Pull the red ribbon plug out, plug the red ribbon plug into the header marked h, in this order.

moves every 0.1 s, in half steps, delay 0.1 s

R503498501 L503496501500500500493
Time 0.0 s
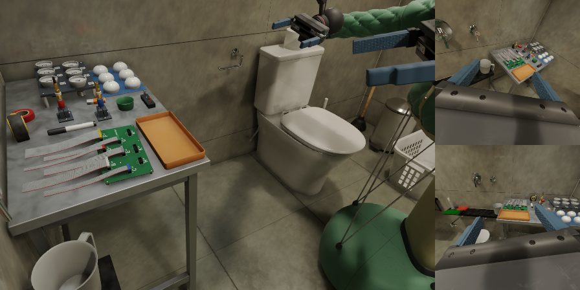C536 R555558472421507439439477576110e641585620 L550532345407529522523498597110e648621285

L490506513501498497500
L467518531501496493484
L447530545501492487500
L436538554502490484491
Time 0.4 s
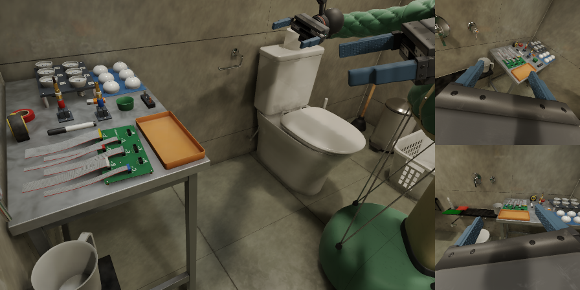C536 R555558472421507439439477576110e641585620 L544535349408533521521496598094e646619284

R503496503 L431540558502490484500
L429542559502490484491
L434540557502490484500e450394466
L442536549501490487500e454396471
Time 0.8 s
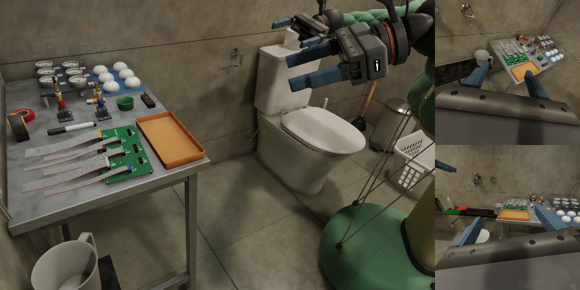C536 R555558473421507439439477576110e641584620 L528545362411544514512493599076e637602277

L448530543502492488490e454402482
L456524535502494488500e459400484
R503498501 L466520527501494491500e463424493
L471518525501496493500e454490519
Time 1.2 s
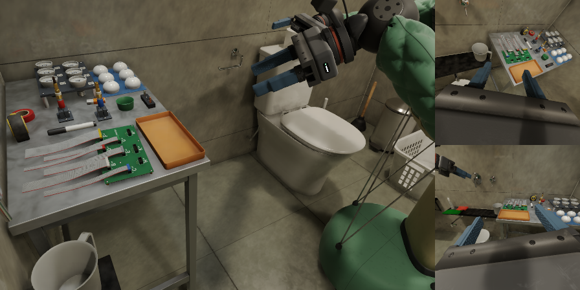C536 R555558473421507439439477576110e642585620 L517552370415552509505491599066e628580272

L471518525501496493491e438552544
L461524531501494491500e422574564
L449530538500492489500e413568574
L443534545502490488491
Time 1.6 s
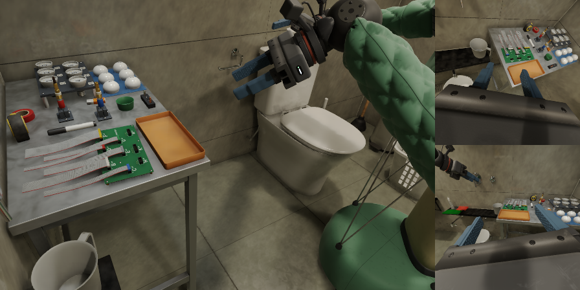C536 R555558472421507439439477576110e641585620 L508558376418557506500490600057e616585279

L440538550501488487500
R504496500 L433542553501488487491
L428544553501488487500
L429546548501488487491
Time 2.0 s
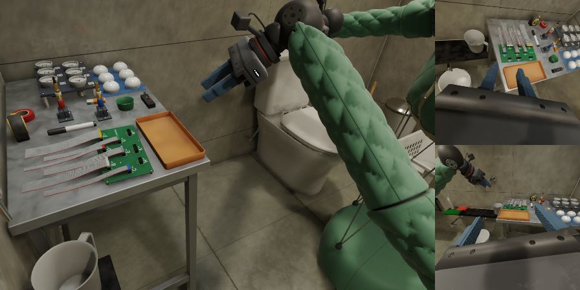C536 R555558473421507439439477576110e641585620 L493567386424565499490490599039e597596296

R504496500 L429548548500486485500
L429546548500486485494e436504576
L428546546499486487500e440474554
L428548542499486487500e443474556
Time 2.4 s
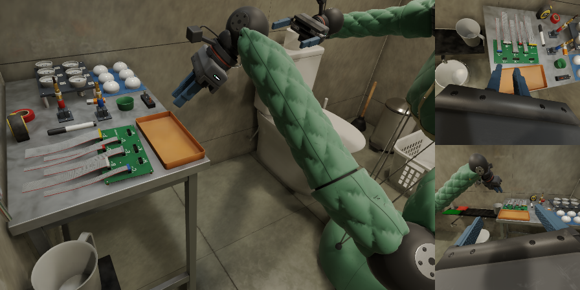C536 R555558472421507439439477576110e641584620 L476578397433574492479491597024e583600313

L428552540501486487500e446476558
L425554539501486487500e448484569
R503498501 L427554534499486487500e450480568
L428560529499486487500e452480569
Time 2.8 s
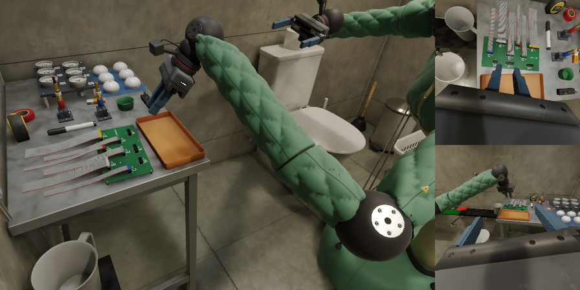C536 R555558472421507439439477576110e641584620 L460591406442580485468494595024e571594325

L428558520499486487500e458492573
L432560512500486489500
L442554502501488491500
L461540494500492494500
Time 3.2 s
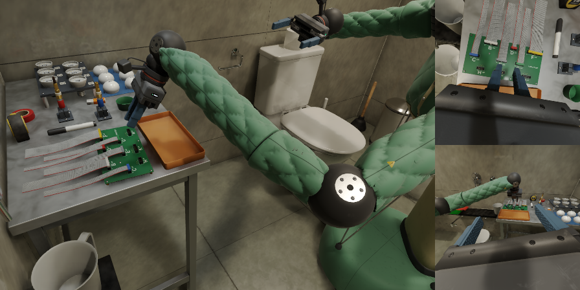C536 R555558473421507439439477576110e641585620 L444605410452585479458499591024e562591339

L482520492500496496500
hold
hold
hold
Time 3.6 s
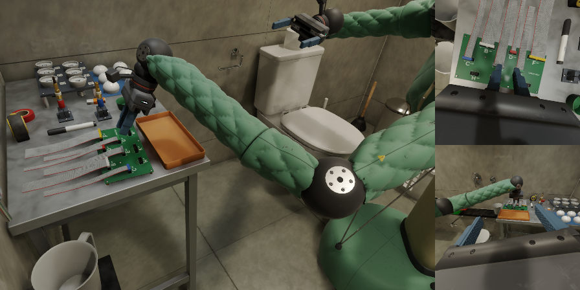C536 R555558473421507439439477576110e641584620 L440609409456587478455500590024e560591344

L502498499
hold
hold
L504494500
hold
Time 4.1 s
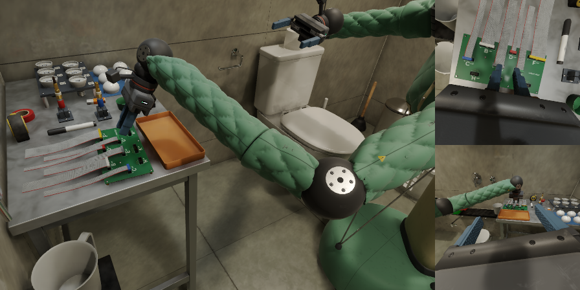C536 R555558473421507439439477576110e641585620 L440609409456587478455500590024e560591344

hold
L502496499
hold
L493500499502500495500
L481504497508500484500
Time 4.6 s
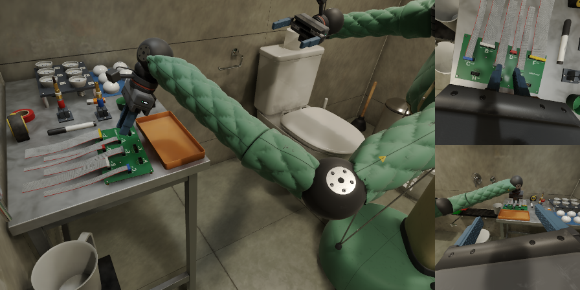C536 R555558473421507439439477576110e641585620 L440609409456587478455500590024e560591344

L474506493512502476500
L471508492512502471500
L471512492514502471500
L471512492514502471500
